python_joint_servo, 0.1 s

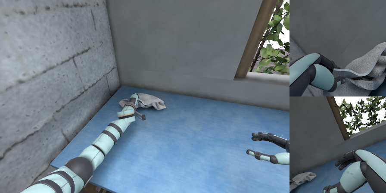R joints 18 59 -14 138 42 -52 128, 464 -158 1042, 35 87 -34, 93 -37 0, 51, tips 12 7 105, 18 71 105, 3 71 105. L joints 44 22 -9 59 -32 -25 72, 746 321 882, 70 15 -70, -68 -14 -72, 1, tips 14 -36 102, 18 -49 105, 4 -50 104. Torso joints 242. Base. Head 20 29. Camera 147 31 1384, 75 30 -58, 34 -94 -4
right.servo_j([0.315, 1.034, -0.252, 2.412, 0.737, -0.903, 2.238])
right.gripper.move(0.051)
right.move_thumb(0.012, 0.007, 0.105)
right.move_index(0.018, 0.071, 0.105)
right.move_middle(0.003, 0.071, 0.105)
left.servo_j([0.762, 0.390, -0.150, 1.024, -0.559, -0.444, 1.251])
left.gripper.move(0.001)
left.move_thumb(0.014, -0.036, 0.102)
left.move_index(0.018, -0.049, 0.105)
left.move_middle(0.004, -0.050, 0.104)
torso.move(0.242)
base.move(0.000, 0.000, 0.000)
head.move(0.352, 0.500)

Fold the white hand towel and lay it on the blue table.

right.move_thumb(0.013, 0.007, 0.105)
right.move_index(0.018, 0.070, 0.105)
left.servo_j([0.772, 0.421, -0.175, 1.060, -0.467, -0.462, 1.209])
left.gripper.move(0.000)
left.move_thumb(0.019, -0.070, 0.079)
left.move_index(0.016, -0.021, 0.089)
left.move_middle(0.004, -0.038, 0.098)
